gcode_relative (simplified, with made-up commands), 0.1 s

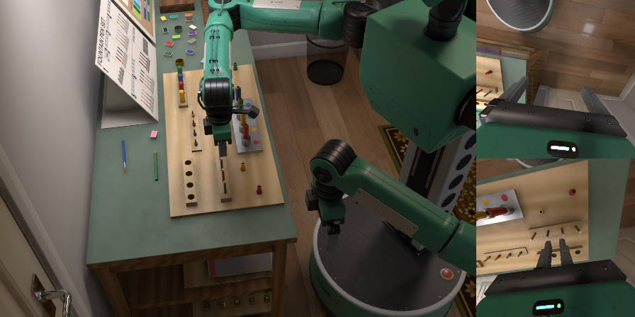R 557 -232 147, -1 0 -100, 42 91 -1, 16. L 532 179 244, 0 0 -100, 42 91 0, 110. Base. Camera 1037 691 1230, -34 -59 -73, -85 53 -4

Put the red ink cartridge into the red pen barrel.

T1 G91 G1 X2.9 Y3.3 Z-13.6
T2 G91 G1 X0.1 Y0.3 Z-0.1
